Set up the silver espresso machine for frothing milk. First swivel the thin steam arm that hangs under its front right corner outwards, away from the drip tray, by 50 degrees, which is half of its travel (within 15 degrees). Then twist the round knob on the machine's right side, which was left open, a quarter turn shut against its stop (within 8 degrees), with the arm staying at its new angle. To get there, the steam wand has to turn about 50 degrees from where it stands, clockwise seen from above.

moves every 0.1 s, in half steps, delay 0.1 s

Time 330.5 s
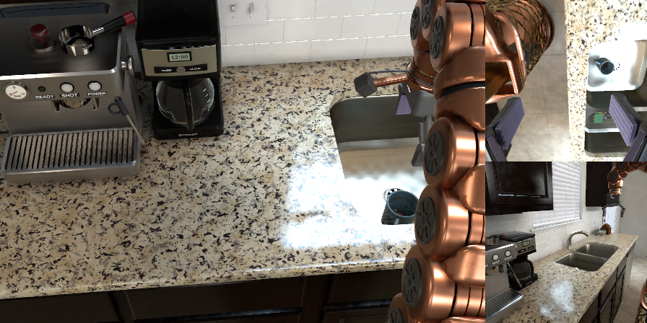C552 R564675403500600500492500600096e558616346

hold
R489506507500504504500
R469518517503512510500
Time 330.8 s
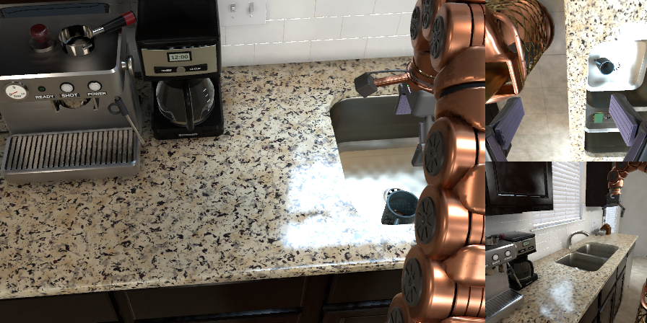C552 R563675403500600500492500600096e558616346

R450532528505520516500
R435540538508526519500
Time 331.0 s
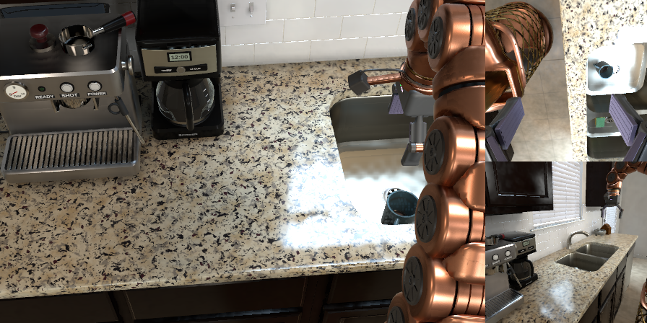C552 R559678405496600501498498600096e558617347

R423546545508530523500
R416548547510530525500
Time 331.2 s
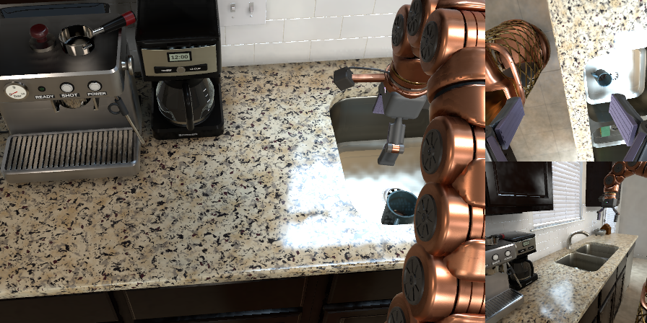C552 R552682410489599505508496600096e558619348

R414550547512528527500
R414550549514528527500
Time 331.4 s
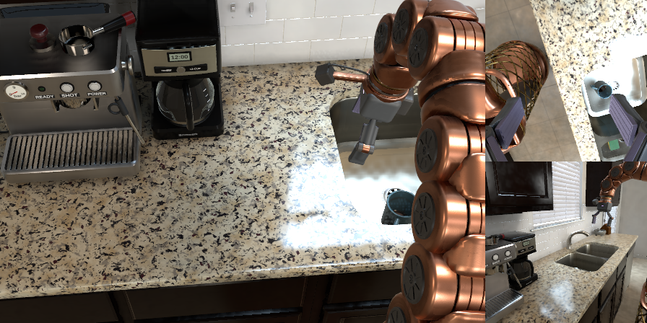C552 R543687415481598509519494598096e558621350

R412554550514526527500
R412552551516522527500e483526513
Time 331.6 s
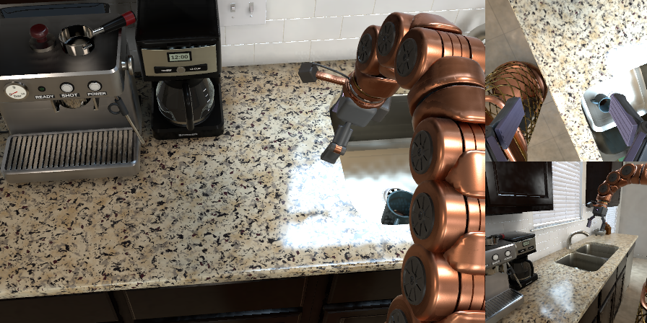C552 R534693420473595516529492595096e557623352

R412552551516520527500
R414550551516518527500
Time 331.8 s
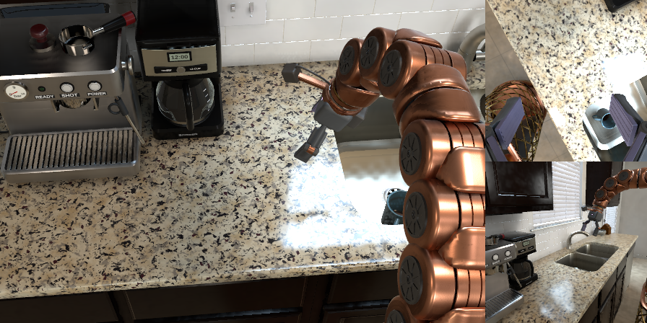C552 R525699426466591523537491593096e555626354

R412552551516516527500
R412552551516514527500
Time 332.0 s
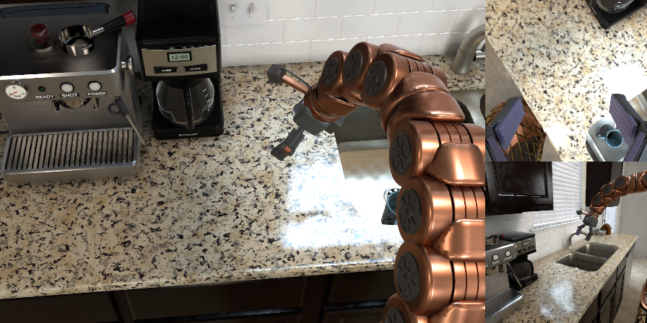C552 R516704431459586529543490590096e554629357

R412554550516510527500
R414552549516508527500
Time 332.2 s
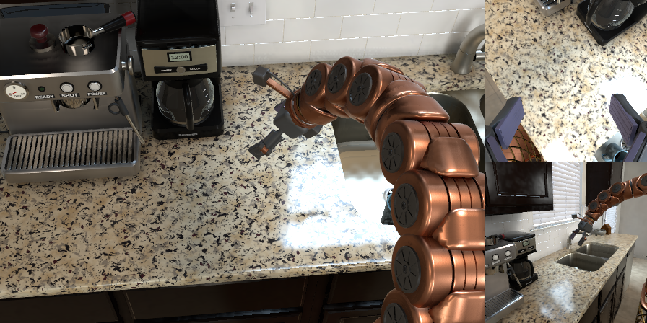C552 R506710437453581535548490587096e552634361

R412552550516506527500
R412552550514504527500
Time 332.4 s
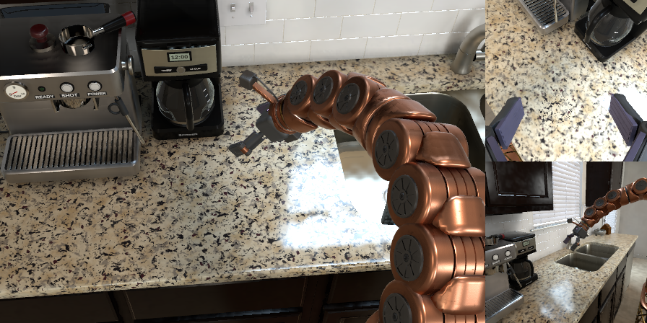C552 R497716442447574541551490585096e552639366

R412550550514502527500
R412552550514500527500
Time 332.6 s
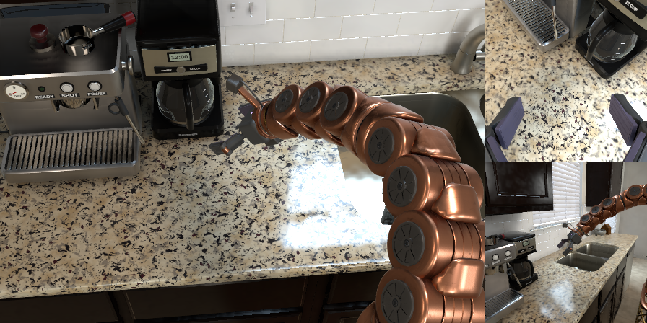C552 R488721448440567544553491585096e552646373

R412550550514496527500e493606563
R412552550512494529500e483612560
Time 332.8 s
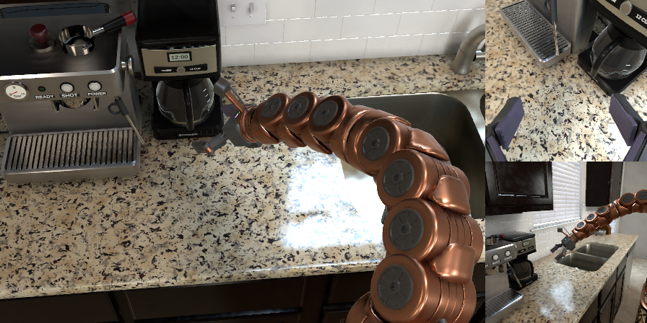C552 R479726453434559546553492585096e551656380

R423552543510494525500
R441540535508496519500
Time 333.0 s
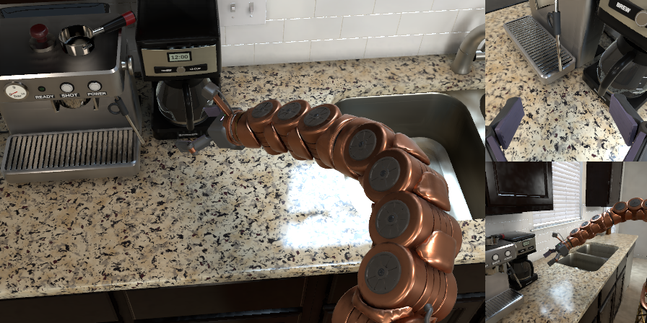C552 R469731458427551546551495586096e549667386

R463526519505496514500e480558520
R485510509
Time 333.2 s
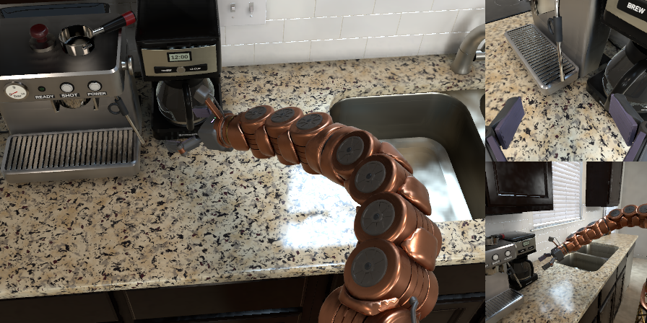C552 R464735461424546546550496587096e545676390

hold
R500500500
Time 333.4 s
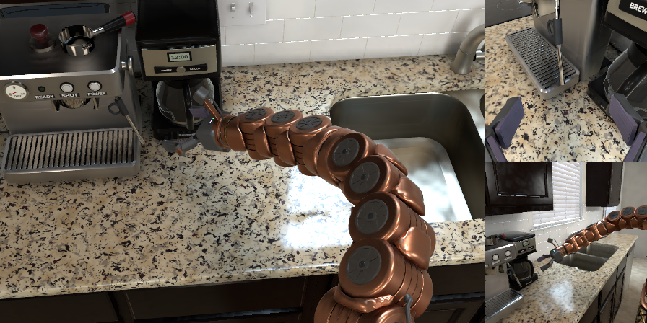C552 R463736462423544546549496587096e544679391

hold
R500500500
R500500500500500500460
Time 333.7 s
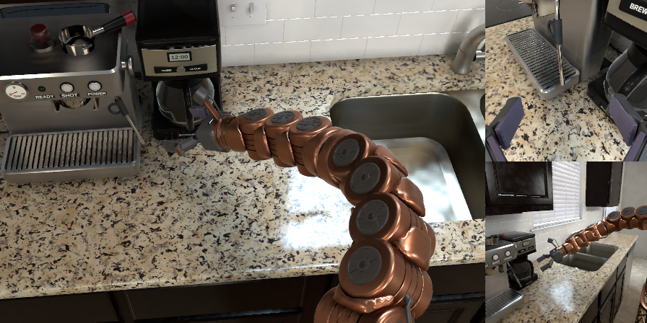C552 R463736462423544546549496587096e544679391

R482508505500500500460
R455518516502500500460e449512514
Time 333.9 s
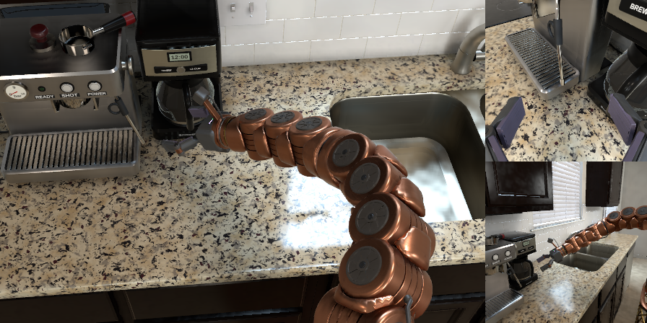C552 R463736462423544546549496587092e544679391

R432530526502500500460
R424536532500500500460
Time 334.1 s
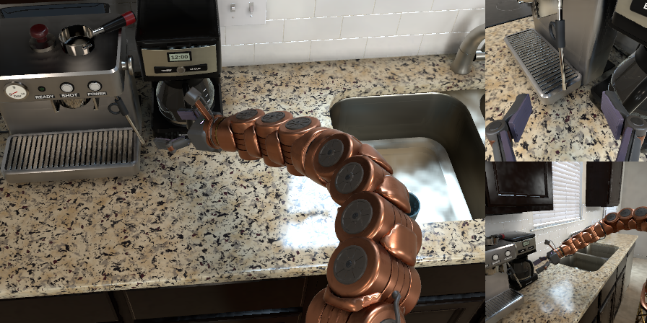C552 R457739464423544546549496587076e539681393

R421538537500502500460
R421538539502502500467
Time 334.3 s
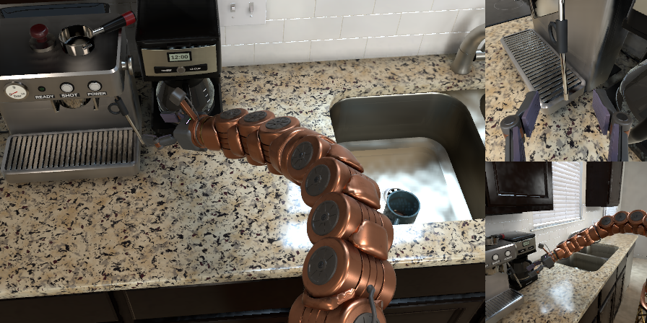C552 R449743468422544545548496587058e529684395

R433534534
R452522524502502502463
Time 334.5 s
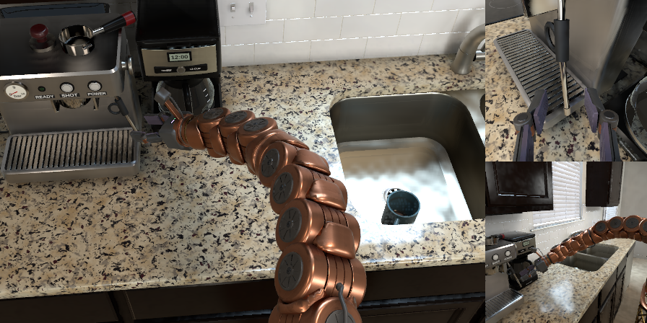C552 R441747472423544545549496587040e518689397

R473510516
R487504507
